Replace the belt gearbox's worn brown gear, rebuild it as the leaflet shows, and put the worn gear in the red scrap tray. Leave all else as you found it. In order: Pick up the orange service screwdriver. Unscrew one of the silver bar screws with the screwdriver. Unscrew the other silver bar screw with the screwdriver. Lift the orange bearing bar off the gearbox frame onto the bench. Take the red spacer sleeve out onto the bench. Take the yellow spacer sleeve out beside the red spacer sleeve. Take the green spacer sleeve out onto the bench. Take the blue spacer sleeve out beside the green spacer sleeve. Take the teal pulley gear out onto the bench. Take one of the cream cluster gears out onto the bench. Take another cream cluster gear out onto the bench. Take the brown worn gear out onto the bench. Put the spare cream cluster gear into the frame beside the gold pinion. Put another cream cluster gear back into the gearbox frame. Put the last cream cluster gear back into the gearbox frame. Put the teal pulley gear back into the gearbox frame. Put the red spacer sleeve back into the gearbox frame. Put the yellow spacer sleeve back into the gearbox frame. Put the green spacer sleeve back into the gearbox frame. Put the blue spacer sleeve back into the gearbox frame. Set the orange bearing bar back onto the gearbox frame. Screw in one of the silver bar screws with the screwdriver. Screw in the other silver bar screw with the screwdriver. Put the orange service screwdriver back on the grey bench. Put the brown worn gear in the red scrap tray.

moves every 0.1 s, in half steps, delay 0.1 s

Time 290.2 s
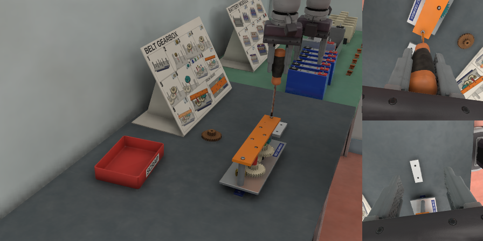C528 R605620570500600500589500455062e630502545 L571612528500600500405500532032e593510479

L499504497502612501500
L501504496502614501500
L501504498502612501500
L501504498502614501500
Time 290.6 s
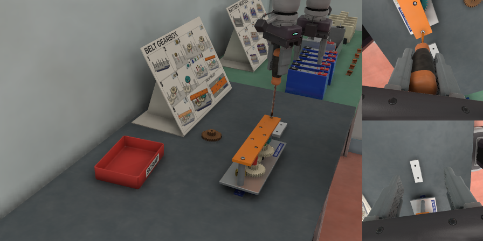C528 R605620570500600500589500455062e630502545 L571612528500600500462500593032e593510479

L501504498500614500500
L501504498502612501500
L502504497502612501500
L499502497502606501500
